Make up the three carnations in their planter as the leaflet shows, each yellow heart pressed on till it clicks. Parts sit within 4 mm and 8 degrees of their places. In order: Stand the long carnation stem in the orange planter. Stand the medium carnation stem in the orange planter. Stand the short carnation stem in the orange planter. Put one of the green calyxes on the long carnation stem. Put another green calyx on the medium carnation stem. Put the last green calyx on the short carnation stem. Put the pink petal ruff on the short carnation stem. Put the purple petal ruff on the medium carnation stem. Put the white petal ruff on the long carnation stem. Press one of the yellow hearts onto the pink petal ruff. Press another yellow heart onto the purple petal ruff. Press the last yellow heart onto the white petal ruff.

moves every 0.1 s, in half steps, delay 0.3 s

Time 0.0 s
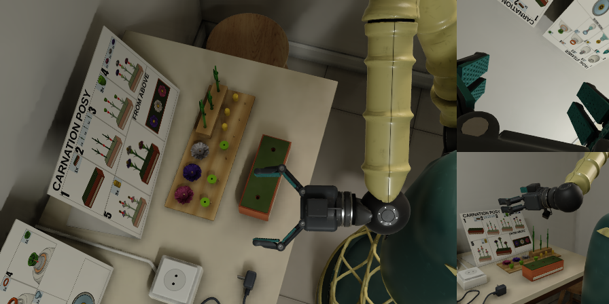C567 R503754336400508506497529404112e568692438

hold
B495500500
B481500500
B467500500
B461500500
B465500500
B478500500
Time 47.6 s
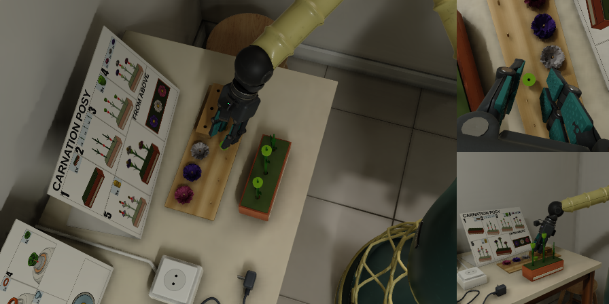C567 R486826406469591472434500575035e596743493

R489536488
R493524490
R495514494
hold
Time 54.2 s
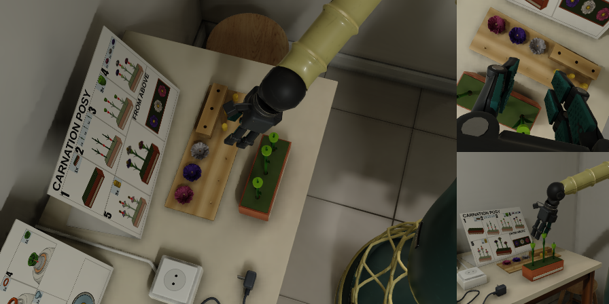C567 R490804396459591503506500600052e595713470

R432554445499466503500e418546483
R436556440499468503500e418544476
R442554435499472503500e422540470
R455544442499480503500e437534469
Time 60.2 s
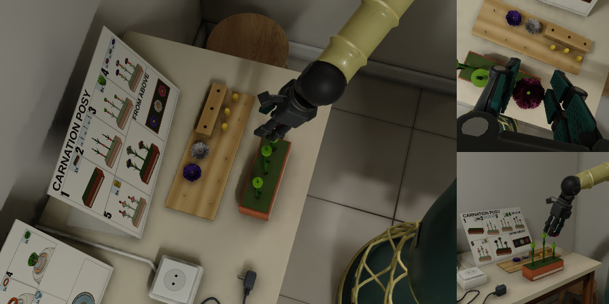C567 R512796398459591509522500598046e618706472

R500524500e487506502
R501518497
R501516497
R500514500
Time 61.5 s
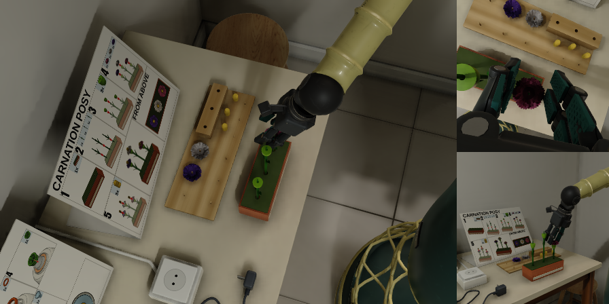C567 R512805398459591509522500598046e614707472

R500496500
R496480500500498500500
R487466502500496500500
R463474507500490500500e492514511
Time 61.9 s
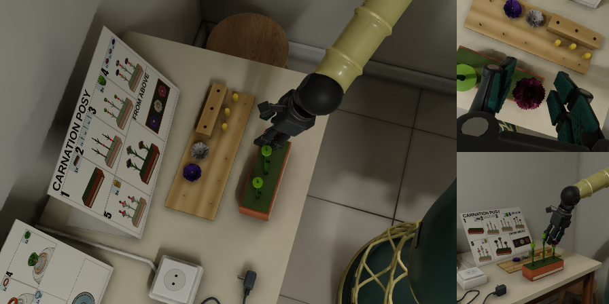C567 R512805398459591509522500598056e614707472

R437496514500482500500e468528516
R414520516500472500500e446538518
R407534511500466500500e436546519
R410542503501464502500e430550517
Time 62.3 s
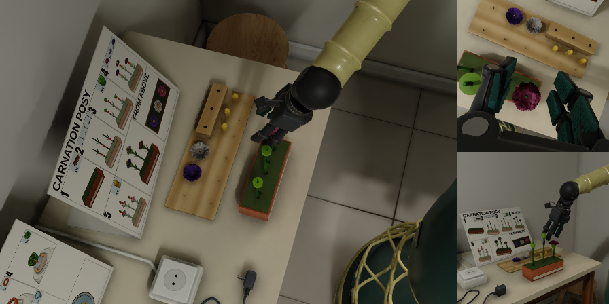C567 R507800399459591507516500599056e612709474

R415548496499462503500e431552515
R420554489499462503500e428554509
R423556481501462502500e425554502
R426560464501464502500e420552493
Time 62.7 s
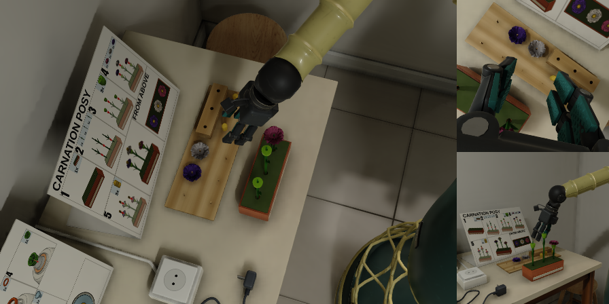C567 R488808401459591497491500600056e597719477

R433562451499468503500
R451554448498476501500
R469538453498484501500
R487518471499492503500
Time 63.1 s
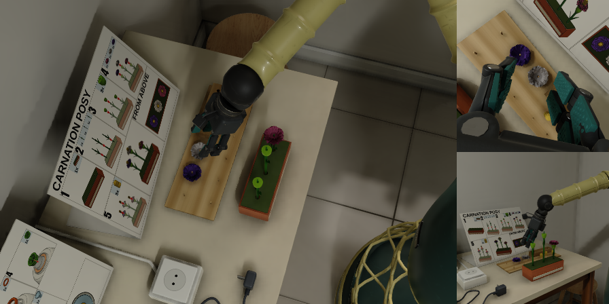C567 R471820396461591486465500594056e580730476

hold
R502500499
hold
hold
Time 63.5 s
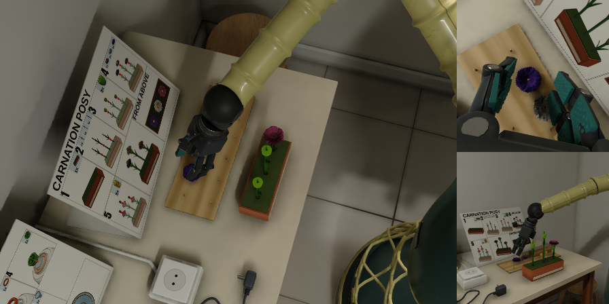C567 R466827388462591481456500590056e573733473

hold
R492514493500498500500e486512498
R485530488e477516494
R483538488e472516489
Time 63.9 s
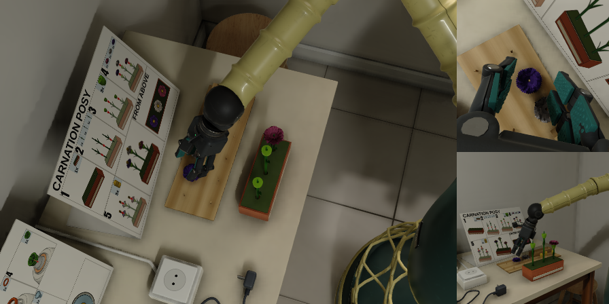C567 R466827388462591481456500590056e573733473

R487534491e477514489
R490522494
R494514496
hold
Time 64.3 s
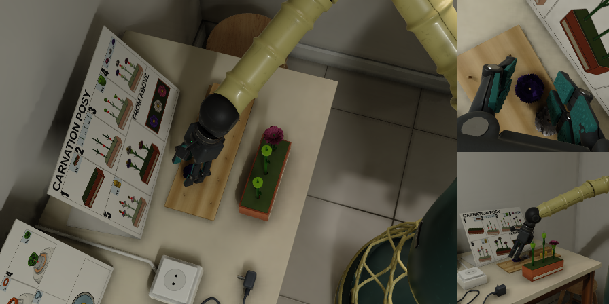C567 R463834386462591481455500589056e568736471

hold
hold
R500500500500500500460
R500500500500500500460
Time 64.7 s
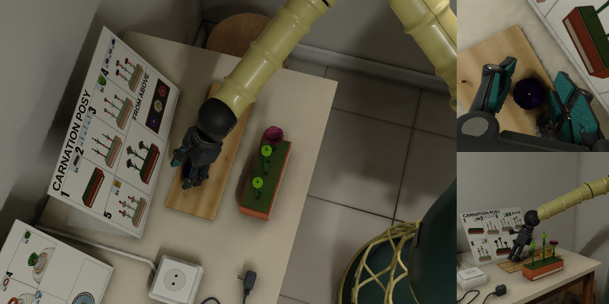C567 R462836386462591481455500589056e567737470

R499500498500500500460
R499502498500500500490
R499500498500500500490
R502500499500500500490
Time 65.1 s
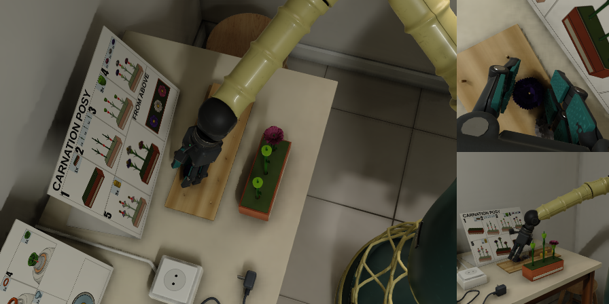C567 R462836386462591481455500589046e567737470

hold
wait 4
R499474498
R503444496500502500500
R520416490500506500500e531464500
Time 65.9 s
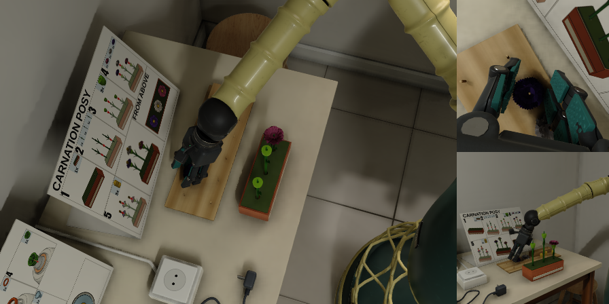C567 R462836386462591481455500589046e567737470

R537406481500508500500e539454498
R550408475500510500500e545444491
R558412468502512499500e548440485
R566418467502514499500e549440482
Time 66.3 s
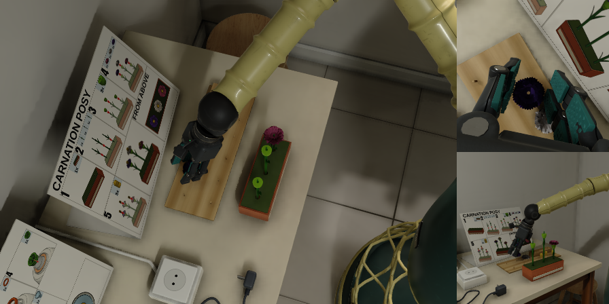C567 R465823384462590482458500591046e573729470

R570422465499516498500e551440481
R573426463499516498500e553442480
R577430461501514497500e554446477
R577434461499512498500e554450477
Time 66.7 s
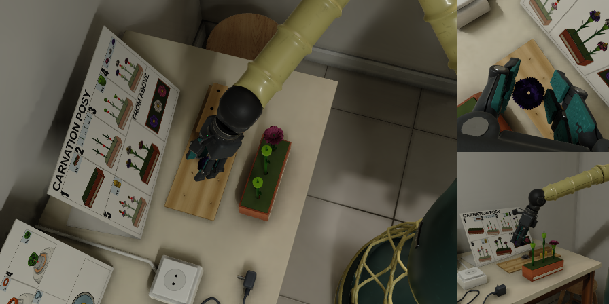C567 R477804378460590486466500594046e584716467

R575438462500512500500e551454481
R562454468500508500500
R546474477501504497500
R522490486
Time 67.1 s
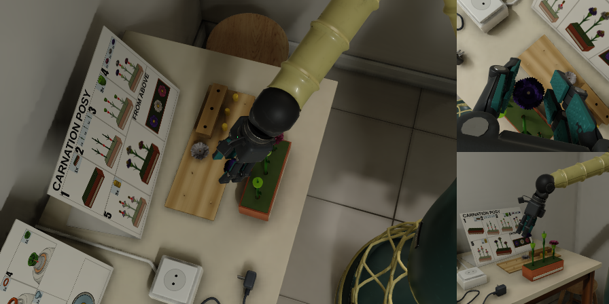C567 R494790370459590490476500597046e596705462

R508496494
hold
R500500500
R500504500
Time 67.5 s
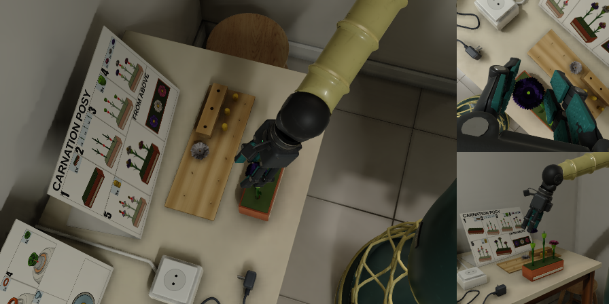C567 R502784366459591491479500598046e599702461

R500518500
R500532500
R500538500e488508499
R498534501e487508502
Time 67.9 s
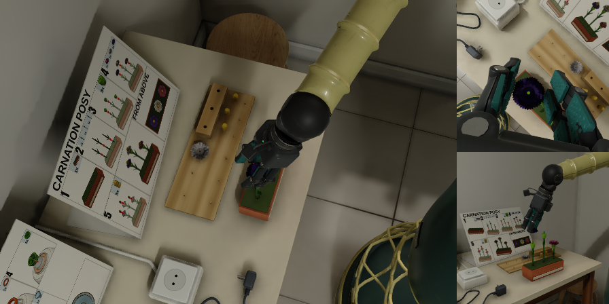C567 R502785366459591491479500598046e599702461

R500530500e489506501
R502522499e493502499
R502518499e495502498
R500514500e495500498
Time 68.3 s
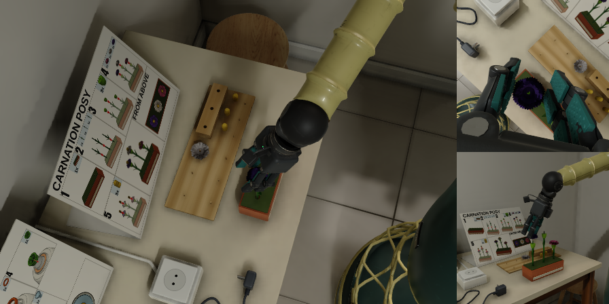C567 R502793366459591491479500598046e596703460

R500514500e495502498
R500512500e496502500
R500508500
hold
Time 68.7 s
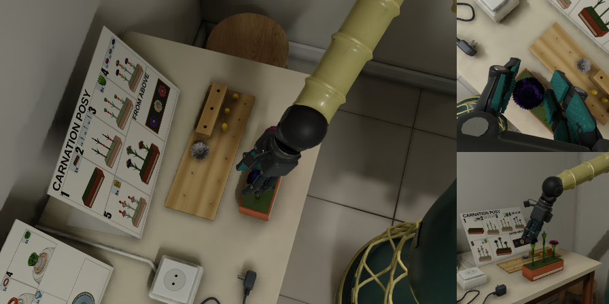C567 R502797366459591491479500598046e595704460

hold
hold
R500502500500502500514
R500502500500502500510
hold
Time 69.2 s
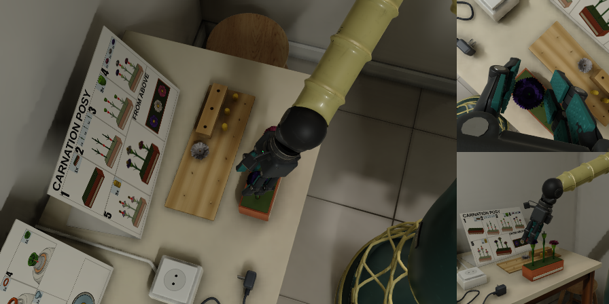C567 R502797366459591491479500598046e595704460

hold
R500494500
R498476501500498500500
R494460505500496500500
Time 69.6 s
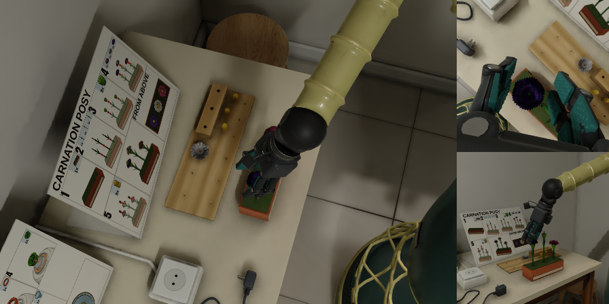C567 R502798366459591491480500598056e595704460

R481462521500492500500e509516527
R467476537500490500500e501532538
R450500557500486500500e492546547
R442520567500480500500e484558553
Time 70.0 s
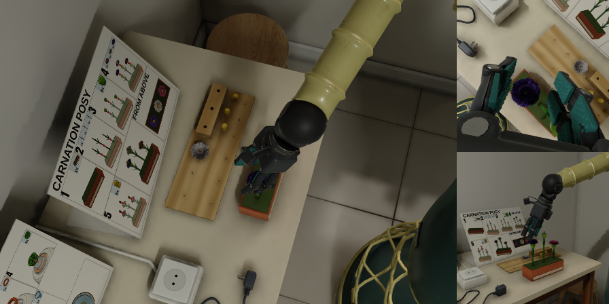C567 R500791368459591490477500597056e597705463

R439534569500476500500e479566556
R442546567500476500500e479570551
R447552563501474502500e479570547
R449558559501474502500e477570543
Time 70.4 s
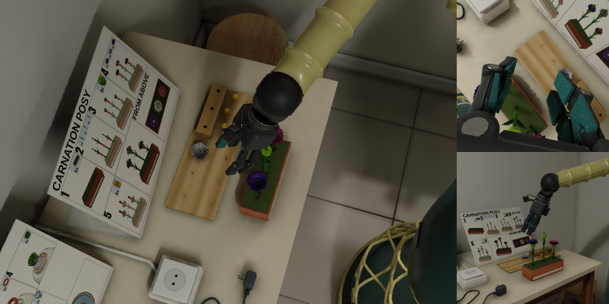C567 R489794381461591484463501593056e594717473

R450564557501474502500e476568537
R454572555500476500500e476568532
R463576546500480500500e476564528
R469580536501482502500
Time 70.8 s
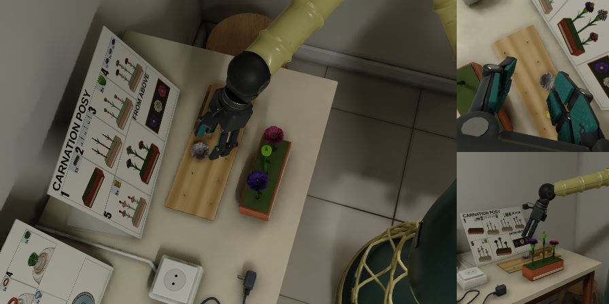C567 R477807394465591477446500584056e589732483

R479570524501486502500
R488556513500492500500
R497528504500496500500
R502510499
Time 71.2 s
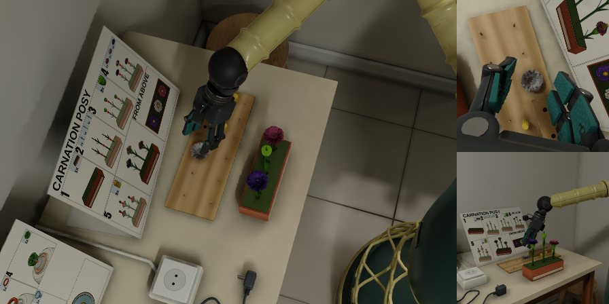C567 R470823403469591472435501576056e584744487

R501498497501500502500
hold
R499502498
R494514492
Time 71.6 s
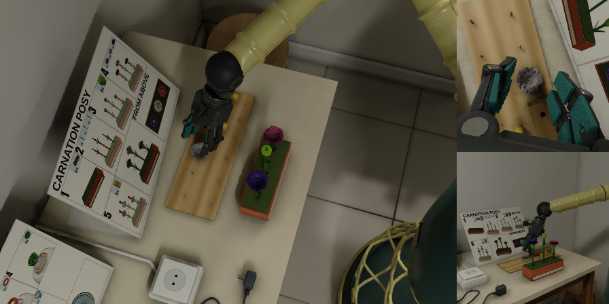C567 R470827403469591472433500574056e583746487

R487528484e479514493
R485534483
R487534487
R491522491
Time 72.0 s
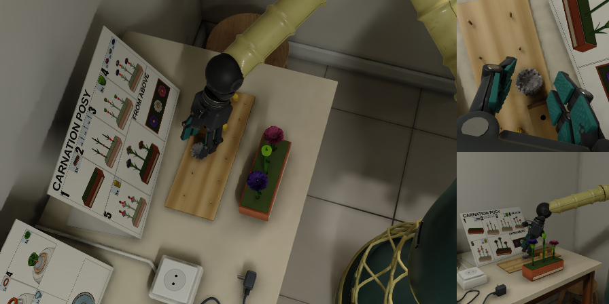C567 R469830401469591472433500574056e580747486

R497514495
R499506498
hold
hold
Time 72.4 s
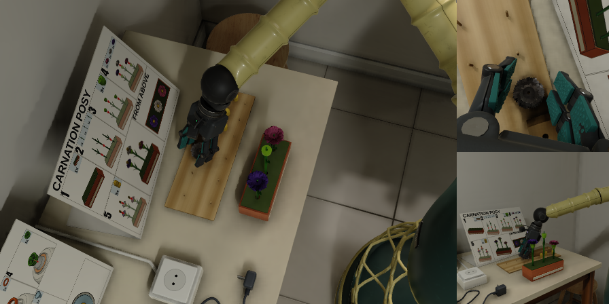C567 R467835400469591472433500574056e577748485

R499500498500500500460
R500500500500500500460
R500500500500500500460
R502498499500500500490
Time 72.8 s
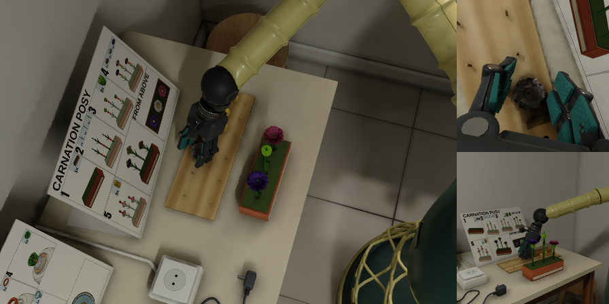C567 R467836399469591472433500574050e577748485

R501500497500500500490
R499500498500500500490
hold
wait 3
R502470499500502500500
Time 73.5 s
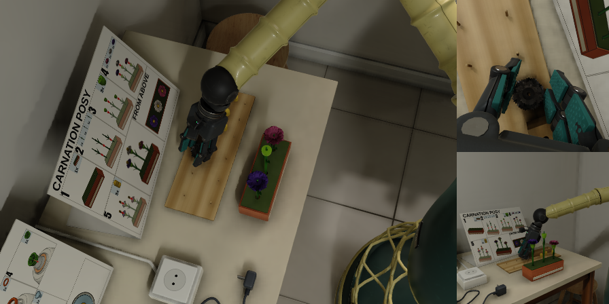C567 R467836399469591472433500574044e577748485

R504440498500506500500e518476500
R516416492500516500500e529454495
R531412486500528500500e538436487
R540414482500536500500e544424480
R542424481500538500500e541426475
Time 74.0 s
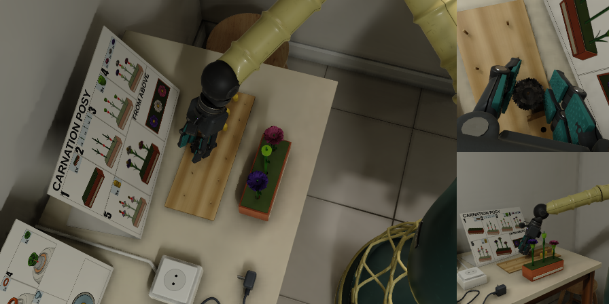C567 R468825399467591473438500578044e580743484

R542432481501538497500e537430472
R543438483501536497500
R543442483500536500500
R544444480500538500500
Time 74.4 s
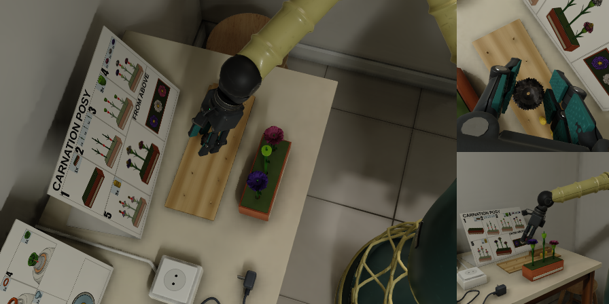C567 R477808395461590483462500592044e589727479

R544444480501538497500e534436460
R546444479501538497500e534440460
R548444480500538500500e539440458
R554444477500538500500e542442454
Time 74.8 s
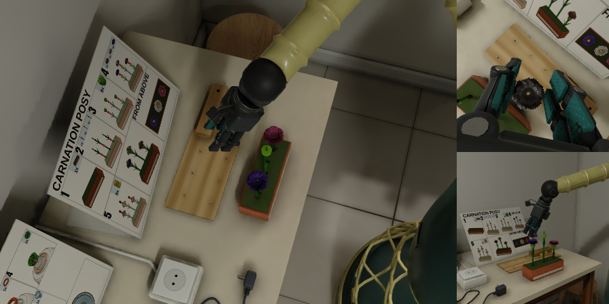C567 R486796392458591495489500599044e598713472

R559438475501536497500e545442452
R562438473501534497500e546446454
R556450474502526499500e542458463
R544466480500518500500
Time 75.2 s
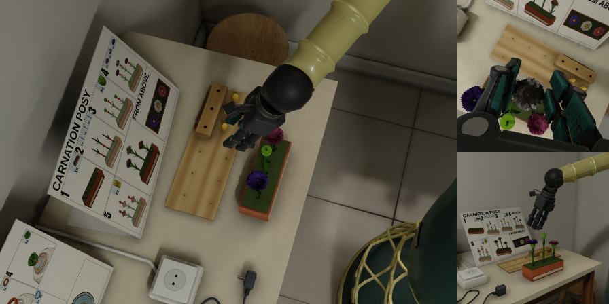C567 R498783387458591507517500599044e607701463

R522484491
R507496496499502498500
hold
hold
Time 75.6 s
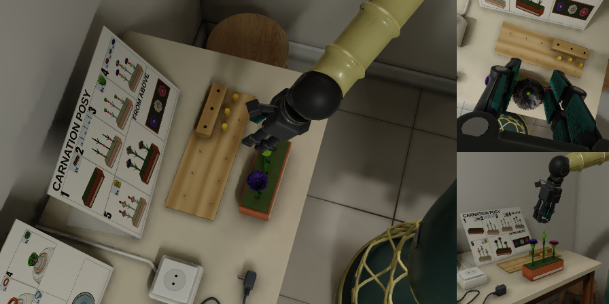C567 R507775383459590513531500595044e614694457

hold
hold
R500518500
R500536500
R497540499
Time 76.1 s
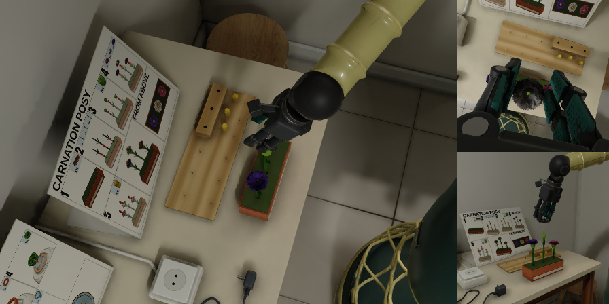C567 R507776383460591513531500595044e614694457

R499534498e483504502
R502528499e486506503
R501524502
R500518500
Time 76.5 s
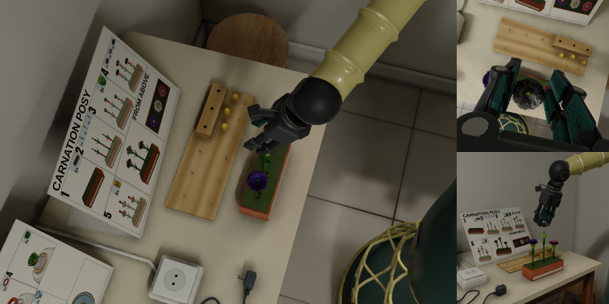C567 R507782383460591513531500595044e612694456

R499514498
R501514497
R502512499
R500508500
